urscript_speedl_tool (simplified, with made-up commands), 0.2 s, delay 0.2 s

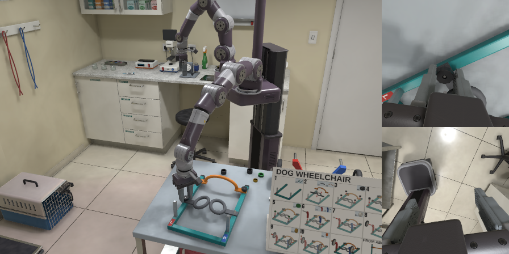R -65 563 1969, 0 100 0, -22 0 97, 94. L -43 855 1052, 0 100 0, 88 0 47, 30. Base. Camera 898, -1 44 90, 100 2 0

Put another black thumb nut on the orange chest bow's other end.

right: speedl(in_tool([0.000, 0.000, 0.000, 0.00, 0.00, 0.00]), a=5)
right: rq_move(0)
left: speedl(in_tool([0.015, 0.006, -0.098, -0.01, 0.00, 0.05]), a=5)
left: rq_move(132)
set_base([0.000, 0.000, 0.00])
